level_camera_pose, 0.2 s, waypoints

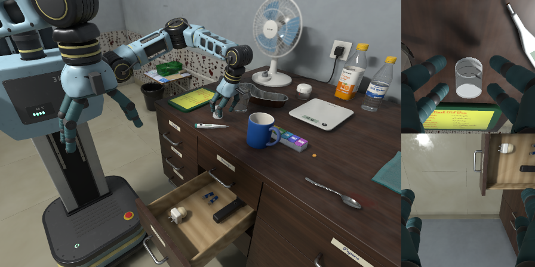R -193 244 381, 0 100 0, 77 0 63, 112, tips 19 -66 131, 19 66 131, -19 66 131, -19 -66 131. L 83 421 796, -18 97 18, -71 0 -71, 46, tips 19 31 131, 19 -31 131, -19 -31 131, -19 31 131. Camera 1222, 0 56 83, 100 0 0
R452561345500600500577500563112t500500500i500500500m500500500r500500500 L521605449482597518429500429046t500500500i500500500m500500500r500500500

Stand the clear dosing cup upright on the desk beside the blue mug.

L521609449482597518429500429040t500498499i500503499m500503499r500497499
